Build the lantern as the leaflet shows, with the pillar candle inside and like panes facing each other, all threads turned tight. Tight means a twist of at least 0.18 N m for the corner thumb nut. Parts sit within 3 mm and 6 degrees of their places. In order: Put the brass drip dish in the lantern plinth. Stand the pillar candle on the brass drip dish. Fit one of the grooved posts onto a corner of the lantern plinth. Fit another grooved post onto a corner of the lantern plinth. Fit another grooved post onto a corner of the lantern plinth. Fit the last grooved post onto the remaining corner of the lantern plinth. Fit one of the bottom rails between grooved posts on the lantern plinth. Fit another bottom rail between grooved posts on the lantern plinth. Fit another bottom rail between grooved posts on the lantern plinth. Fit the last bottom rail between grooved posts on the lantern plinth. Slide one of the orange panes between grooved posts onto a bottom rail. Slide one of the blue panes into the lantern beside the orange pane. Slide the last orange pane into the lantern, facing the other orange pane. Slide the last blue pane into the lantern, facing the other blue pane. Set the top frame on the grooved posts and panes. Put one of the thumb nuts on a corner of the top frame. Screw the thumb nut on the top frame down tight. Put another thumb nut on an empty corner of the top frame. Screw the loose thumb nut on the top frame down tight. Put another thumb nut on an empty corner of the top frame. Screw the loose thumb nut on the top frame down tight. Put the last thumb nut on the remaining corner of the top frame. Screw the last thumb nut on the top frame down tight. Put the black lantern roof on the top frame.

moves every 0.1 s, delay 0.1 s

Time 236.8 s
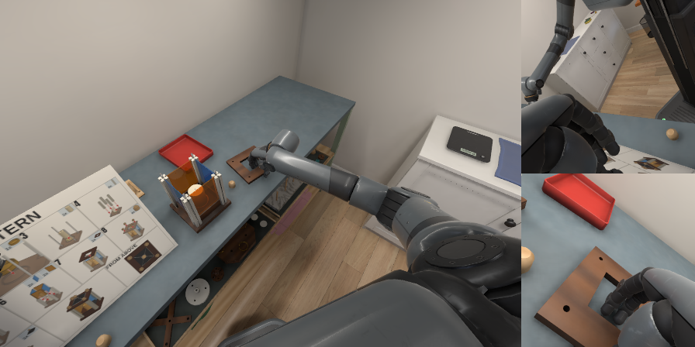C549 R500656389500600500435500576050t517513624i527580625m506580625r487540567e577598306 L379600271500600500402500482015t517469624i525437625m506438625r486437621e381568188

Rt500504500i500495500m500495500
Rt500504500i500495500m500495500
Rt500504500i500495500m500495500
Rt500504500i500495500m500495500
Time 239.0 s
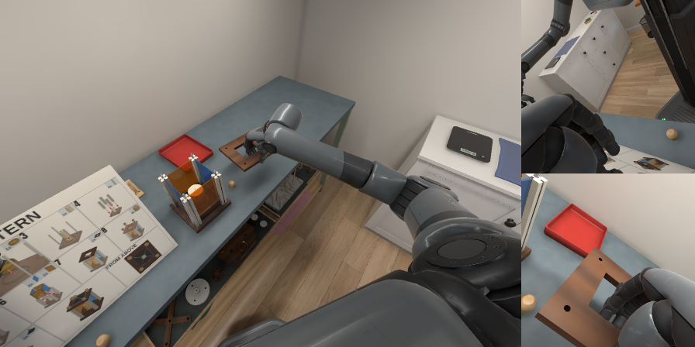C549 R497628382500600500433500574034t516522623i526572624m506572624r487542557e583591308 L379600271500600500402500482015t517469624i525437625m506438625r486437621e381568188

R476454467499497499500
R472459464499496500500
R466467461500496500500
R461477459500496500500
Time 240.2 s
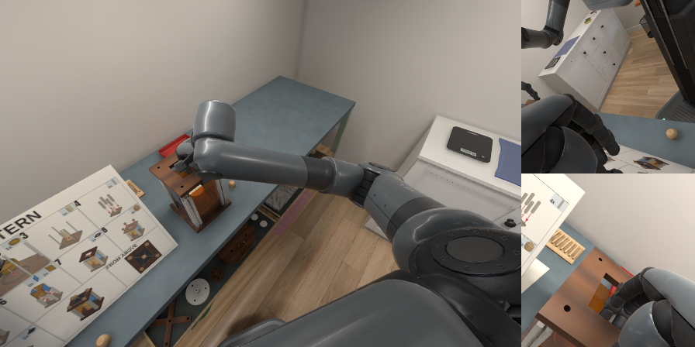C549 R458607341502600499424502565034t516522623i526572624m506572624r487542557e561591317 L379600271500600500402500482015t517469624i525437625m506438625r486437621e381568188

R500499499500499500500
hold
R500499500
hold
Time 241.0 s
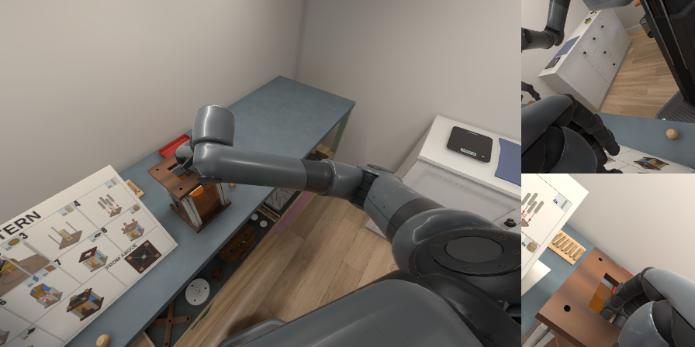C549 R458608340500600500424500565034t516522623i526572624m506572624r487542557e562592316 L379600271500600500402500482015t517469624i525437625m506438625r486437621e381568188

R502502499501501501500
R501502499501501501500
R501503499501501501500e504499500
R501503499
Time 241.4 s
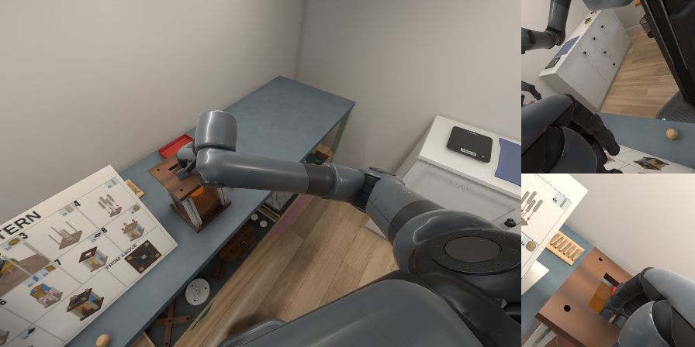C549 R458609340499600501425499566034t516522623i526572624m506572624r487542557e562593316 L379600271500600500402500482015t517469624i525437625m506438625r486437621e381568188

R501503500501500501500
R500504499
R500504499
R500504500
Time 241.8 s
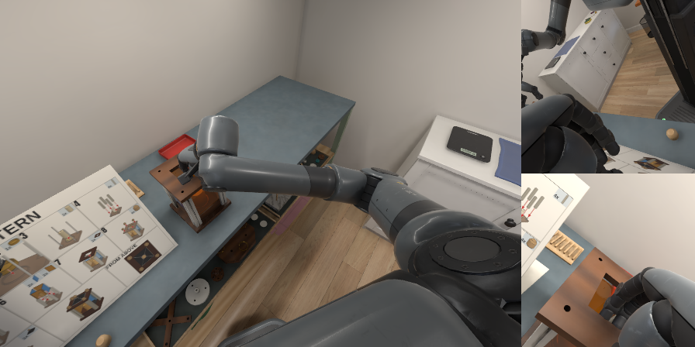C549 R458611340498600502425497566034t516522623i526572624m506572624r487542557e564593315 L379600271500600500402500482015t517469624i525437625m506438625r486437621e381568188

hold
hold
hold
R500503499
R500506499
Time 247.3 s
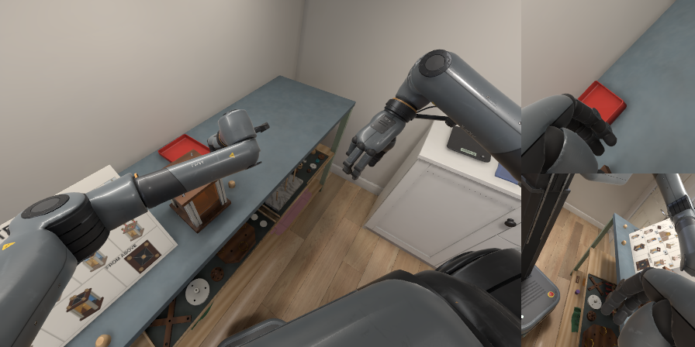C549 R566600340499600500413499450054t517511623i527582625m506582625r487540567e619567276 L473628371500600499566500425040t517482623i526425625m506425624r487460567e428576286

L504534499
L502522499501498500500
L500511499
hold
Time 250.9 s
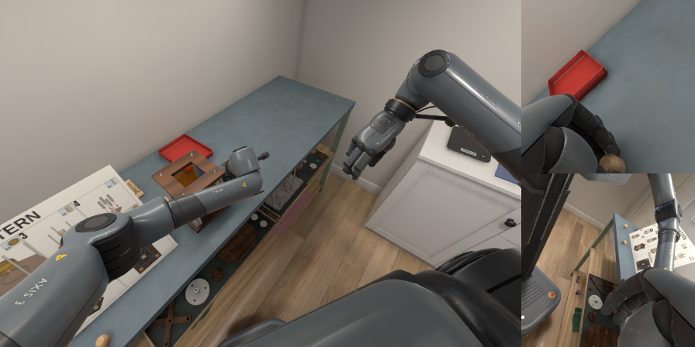C549 R567600340499600500413499450054t517511623i527582625m506582625r487540567e619567276 L473651371501600500572499430015t517471623i525441624m506437624r487459559e435584283

L498447503e486480507
L498441504r500499498e487475509
L496439505e489474508
L492439506500501500500e489475507
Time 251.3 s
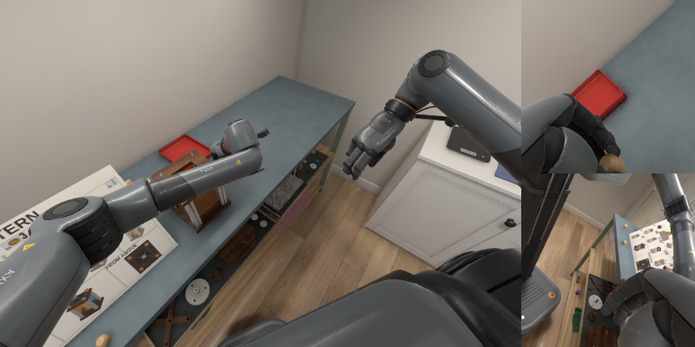C549 R567600340499600500413499450054t517511623i527582625m506582625r487540567e619567276 L472630373501600500572500430016t517471623i525441624m506437624r487458557e431577286

L485441505500503500500e485477504
L472449498500505501500e472481497
L461461491500506501500e462486490
L457481488e461495484
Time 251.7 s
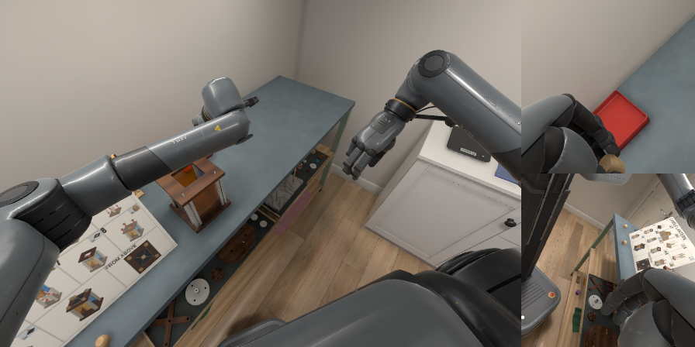C549 R566600340499600500413499450054t517511623i527582625m506582625r487540567e619567276 L460604373500600501567501426016t517471623i525441625m506437624r487458556e417567285

L460499488499502500500
L471509492
L483510496500500500500
L493507498
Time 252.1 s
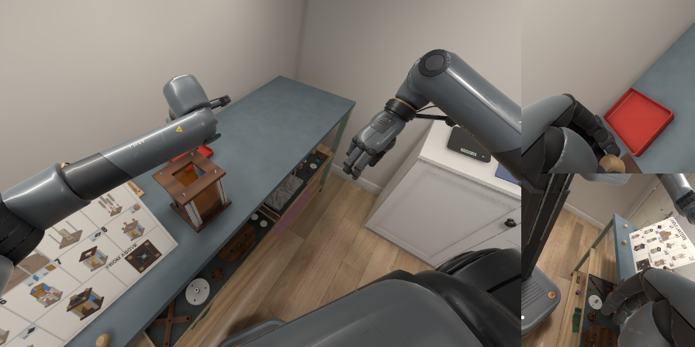C549 R567599340500600500413500450054t517511623i527582625m506582625r487540567e619567276 L448605369500600500565500424016t517471623i525441625m506438624r487458556e407568279

hold
L500500500
hold
hold
L500502500
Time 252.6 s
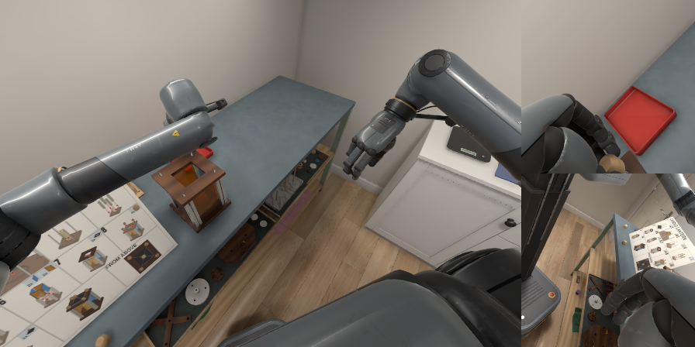C549 R567600340500600500413500450054t517511623i527582625m506582625r487540567e619567276 L447606369500600500566500424016t517471623i525441625m506438624r487458556e407568279

L499505501
L499506501
L499505501
L499505501501500500500
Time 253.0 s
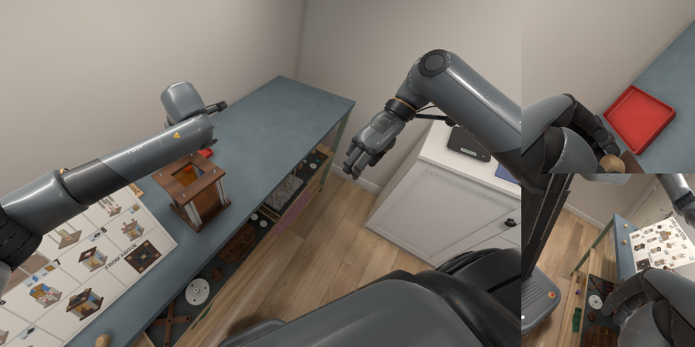C549 R567600340500600500413500450054t517511623i527582625m506582625r487540567e619567276 L447608369500600500566500424016t517471623i525441625m506438624r487458556e407569279

L498506501
L499506500t503482494r500499500
L499505500
L500505500
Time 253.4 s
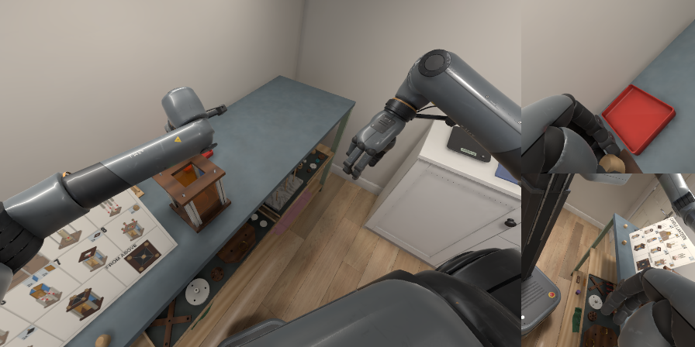C549 R567600340500600500413500450054t517511623i527582625m506582625r487540567e619567276 L446611370500600501565501424016t517471623i525441625m506438624r486457556e407571278

L500505500
L500503500
L500500500
hold
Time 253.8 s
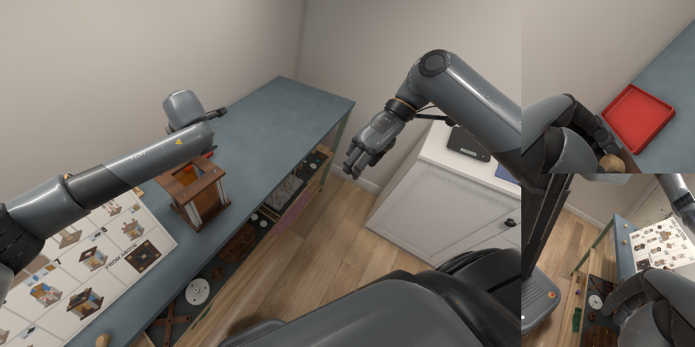C549 R567599340500600500413500450054t517511623i527582625m506582625r487540567e619567276 L446611370500600502565501424016t517471623i525441625m506438624r486457556e407571278

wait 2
L500500500
hold
L500500500500510500500
L501501500500529500500
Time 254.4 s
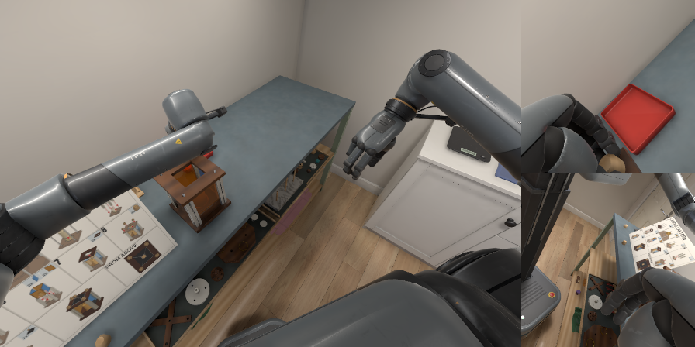C549 R567600340500600500413500450054t517511623i527582625m506582625r487540567e619567276 L446611370500600501566501424016t517471623i525441625m506438624r486457556e407571278

L501501499500542500500
L501501499500545500500
L501502499500546500500
L500502499500546500500
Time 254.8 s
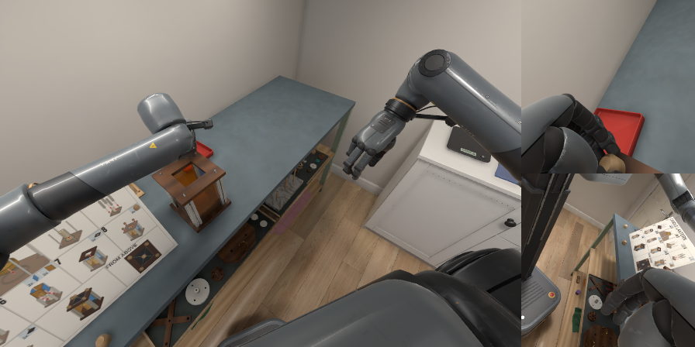C549 R567599340500600500413500450054t517511623i527582625m506582625r487540567e619567276 L447611369500600501508501400016t518471623i525441625m506438624r486457556e396569269

L500502499500546500500
L500502499500546501500
L500502499500535500500
L500502500500517499500
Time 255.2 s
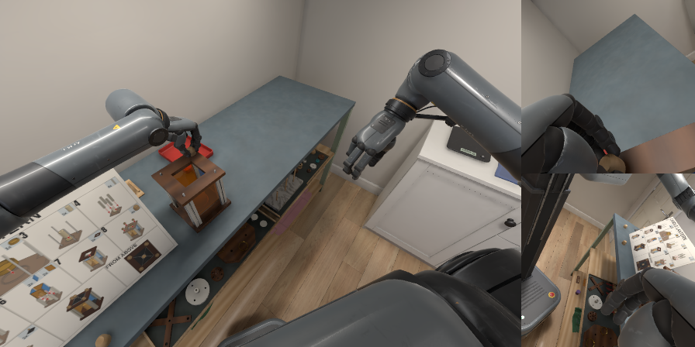C549 R567599340499600500413500450054t517511623i527582625m506582625r487540567e619567276 L446611369500600502444501417016t518471623i525441625m506438624r486457556e394565269

hold
hold
hold
L499502499499499500500t500491498i500505499m500504499
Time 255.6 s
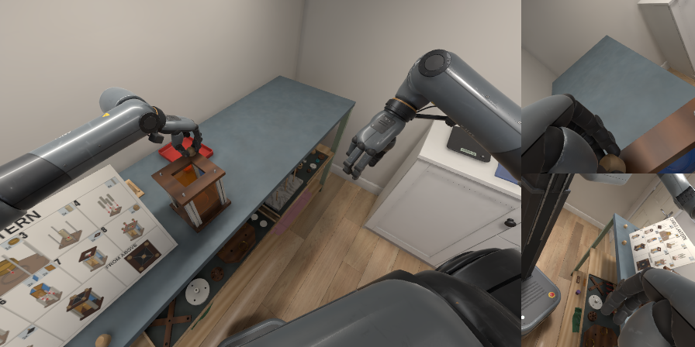C549 R567599340500600500413500450054t517511623i527582625m506582625r487540567e619567276 L446611369501600502437502422016t518472623i525441625m506438624r486457556e394565269

L497501499499498499500t500499500i500501500m500501500
L497502499498496500500t500501500i500499500m500499500
L498502500497491501500t500502500i500499500m500499500
L499502500494476503500t500502499i500498499m500498499
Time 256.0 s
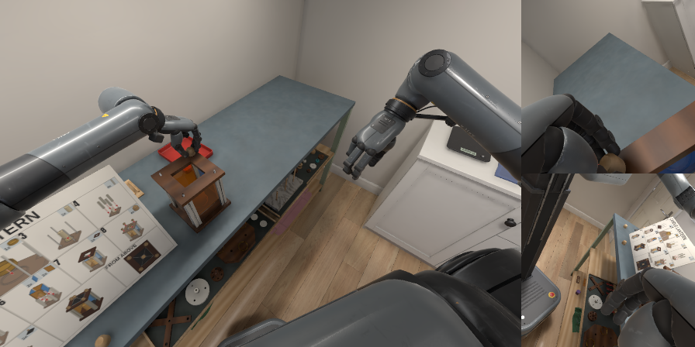C549 R566600340499600500413499450054t517511623i527582625m506582625r487540567e619567276 L446611368501600500443500418019t518473623i525438625m506436625r486457556e393565269

L500502501490462505500t500503500i500498500m500498500
L500501502488456504500t500505500i501491499m500494499r500501504
L499499503488454502500t499503501i501491500m500494500r500503506
L499498502488454500500i501491499m500495500r500502507
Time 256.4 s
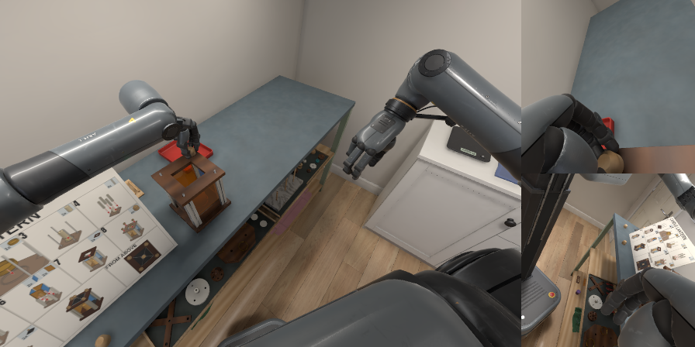C549 R566600340500600500413500450054t517511623i527582625m506582625r487540567e619567276 L446612369502598482502482402030t518477623i526431625m506430624r487458559e399563275

L499498502488455498500i500498500m500499500r500501506
L499499501491454497500i500501500r500500504
L499499499495454498500m500501500r500500503e518498513
L499499498498454499500i500502500
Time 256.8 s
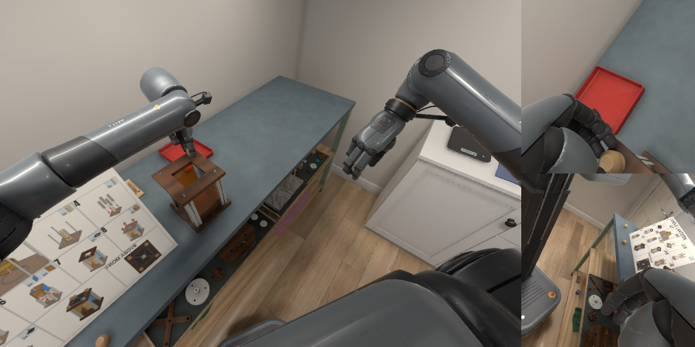C549 R567600340500600500413500450054t517511623i527582625m506582625r487540567e619567276 L446611369521595477563469429032t517477624i526429625m506429624r487460566e408563281

L499499498499456500500i500501500
L500500499500473500500
L500500500500491500500
hold
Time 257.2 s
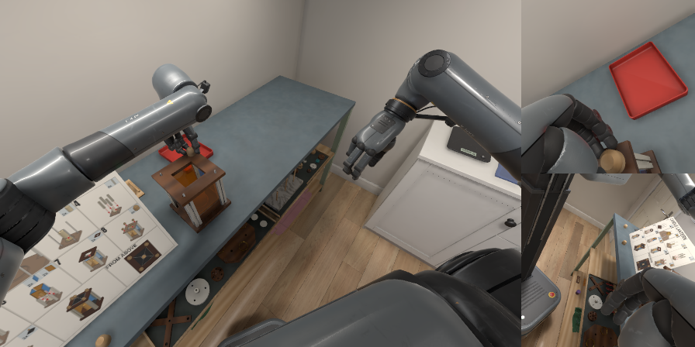C549 R567600340500600500413500450054t517511623i527582625m506582625r487540567e619567276 L446611369529595488586469461032t517477624i526429625m506429624r487459566e412564283

hold
L500499501500502501500t499497500i500502500m500502500
L500499501500503501500t499492500i499508500m500508500
L500499501500505500500t500498500i500501500m500501500
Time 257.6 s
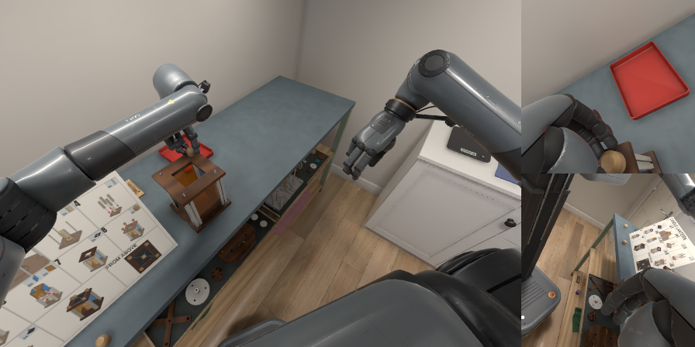C549 R567600340500600500413500450054t517511623i527582625m506582625r487540567e619567276 L446611369528595487586469460029t517476624i526430625m506430624r487459566e413564284

L500500501500510500500t501494499i500503500m500503500r500500499
L501501501500528500500t501492498i500503499m500503499r500500497e490497495
L502501501500547500500m500504499
L502500500500556500500t500495499m500502499r500500497
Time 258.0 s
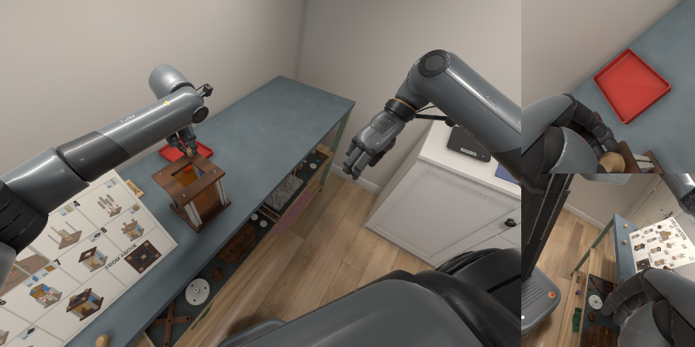C549 R567600340499600500413499450054t517511623i527582625m506582625r487540567e619567276 L446611369520595476562469428019t518470623i525435624m506434624r487459564e409563282

L502501500500558499500t499495498m500503498r500500497e487494494
L502501500500558499500t499494498i500502499
L502500499500557500500m500503499r500500497
L501500498500557500500t499492498i500503499m500504499r500500497
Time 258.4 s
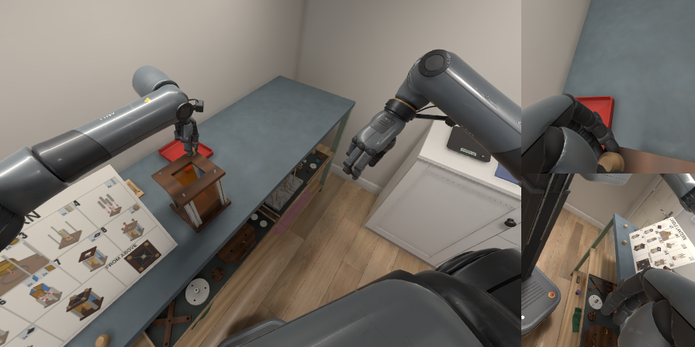C549 R567600340499600500413499450054t517511623i527582625m506582625r487540567e619567276 L446611369498595469495469405019t518470623i525435624m506434624r487459561e406561280

L501500498499558499500m500505499
L501500498499558499500r500499497
L500500498500557499500
L500501498500557499500
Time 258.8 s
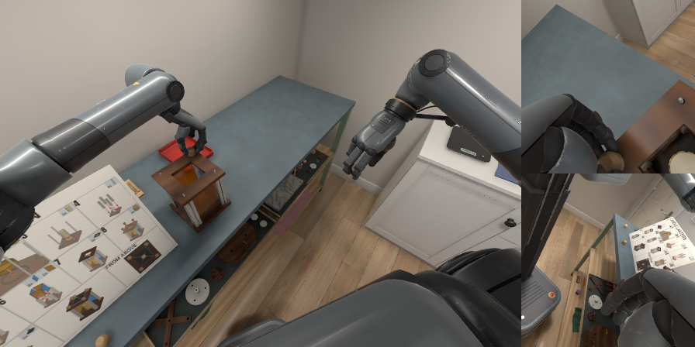C549 R567600340500600500413500450054t517511623i527582625m506582625r487540567e619567276 L446611368473595484418469452019t518470623i525435624m506434624r487459557e410560283

L500501497499558500500r500499499
L499501497499558500500
L499501498499558500500
L499501498499558500500
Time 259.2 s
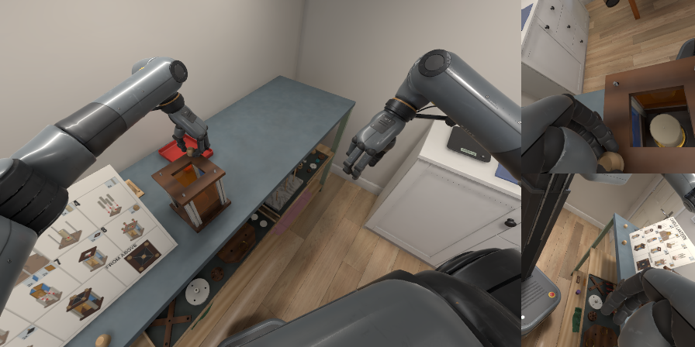C549 R567600340500600500413500450054t517511623i527582625m506582625r487540567e619567276 L445611368471595511411469532019t518470623i525435624m506434624r486458556e422558289

L499501498499558500500
L499501498499557500500e527490509
L498501499499557500500
L498500499499557500500
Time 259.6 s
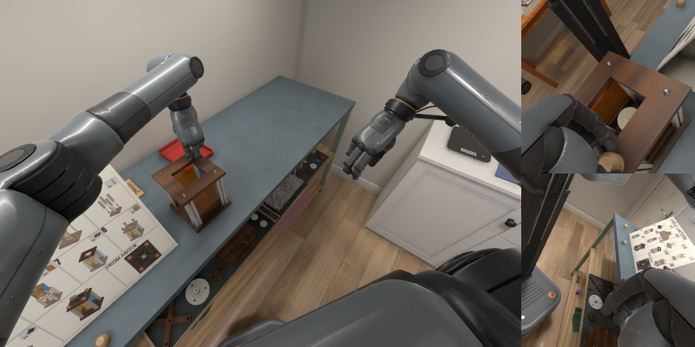C549 R567600340500600500413500450054t517511623i527582625m506582625r487540567e619567276 L445611369486595528458469585019t518470623i525436624m506434624r486458556e431555292

L499500500499554501500e500493500
L500501500499534501500
hold
L501501499500502500500
